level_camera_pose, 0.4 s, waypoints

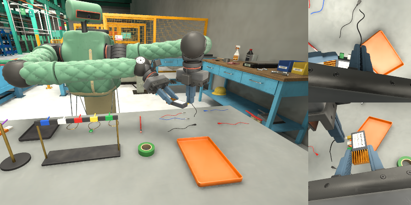R 77 221 598, 65 53 -54, -64 0 -77, 34. L 150 219 595, 7 99 8, 72 0 -69, 2. Camera 1209, 1 37 93, 100 -2 0
R519555400565553446436500423034 L537555399507599508572500431002

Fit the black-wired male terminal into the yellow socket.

R521555401568553449440501420024 L536555398505600507579500439000
